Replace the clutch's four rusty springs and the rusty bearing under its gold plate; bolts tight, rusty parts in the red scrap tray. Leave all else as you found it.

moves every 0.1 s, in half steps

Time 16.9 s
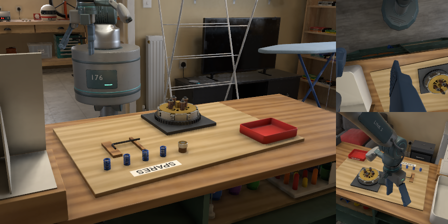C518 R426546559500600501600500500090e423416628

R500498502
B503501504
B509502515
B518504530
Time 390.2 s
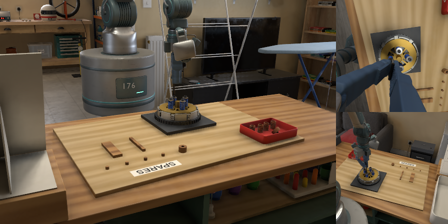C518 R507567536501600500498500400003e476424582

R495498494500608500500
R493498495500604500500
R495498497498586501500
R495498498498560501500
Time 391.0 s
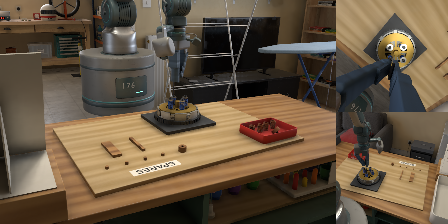C518 R506565535501600499451500413003e475423583

R503496508501396502500
R501498508501392502500
R500498510500390500500
R498498512500390498500
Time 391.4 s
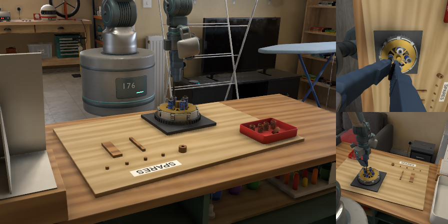C518 R507565537501600500531500405003e475423583

R495498511500388500500
R494498508500388500500
R494498505500388500500
R491498505500388500500
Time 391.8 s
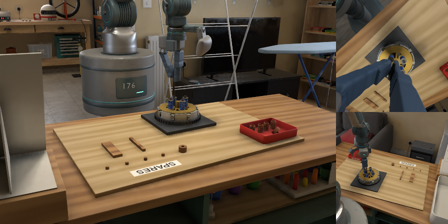C518 R506565538500600501592500461003e475423584

R491496505500390500500
R490496503501390502500
R490498501500390502500
R490500501500390500500
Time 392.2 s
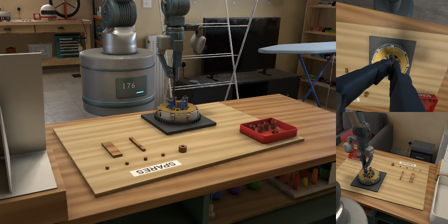C518 R504565539499600501591500542003e474422584

R490498499500388500500
R492496498499386502500
R494498495500388503500
R495498493501390502500
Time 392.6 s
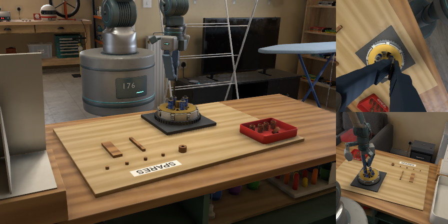C518 R503565538499600500529500596003e474422584

R497498493500390500500
R497498492500390500500
R498498494500388500500
R501498494500388502500
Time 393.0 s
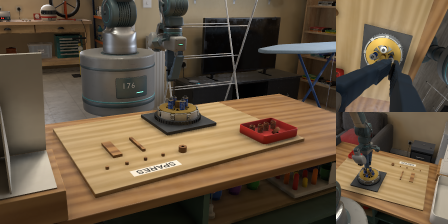C518 R502565536499600500448500585003e473423583

R505496494497388501500
R506496495500392500500
R505498496500412500500
R502498499500436500500
